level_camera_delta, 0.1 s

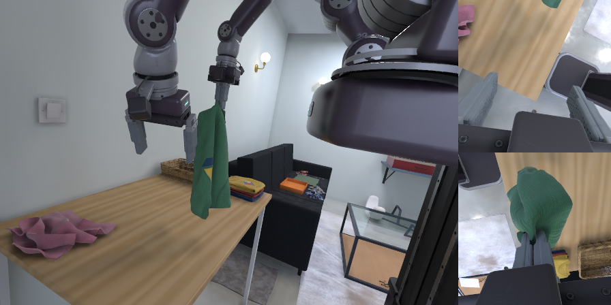R -31 -5 762, -1 100 0, -91 -1 40, 6. L -114 100 433, 6 91 42, 99 0 -15, 94. Base. Camera 463, 3 19 98, 99 -14 0

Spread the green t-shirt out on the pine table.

R500500500500500500499 L500500500 B500500500
